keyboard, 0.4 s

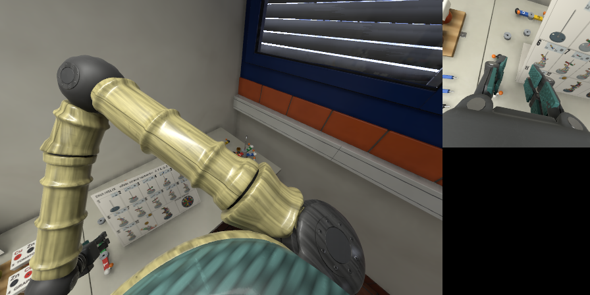R -485 661 164, -34 77 54, 85 0 53, 46. Base. Head -42 43. Camera 840, 0 68 73, 100 0 0

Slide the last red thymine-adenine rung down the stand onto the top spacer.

> a37 f73 s12 q13
